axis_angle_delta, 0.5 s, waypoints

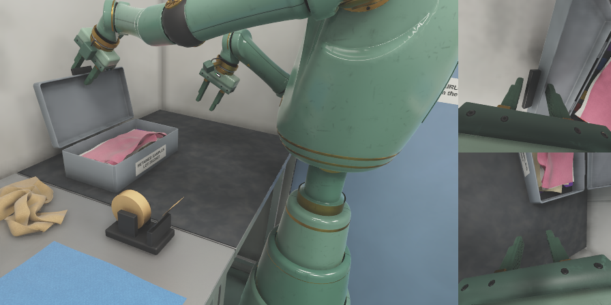R 398 -136 171, 42 -3 -91, 91 -6 42, 43. L 709 39 246, 64 -5 -76, -76 6 -65, 42. Base. Camera 57 779 455, 24 -88 -42, -95 -30 9

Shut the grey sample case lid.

right position: 0.0 0.0 0.0
left position: -1.2 0.1 0.1; rotation: 0.37 0.93 0.03 0.5
base: 0.0 0.0 0.0
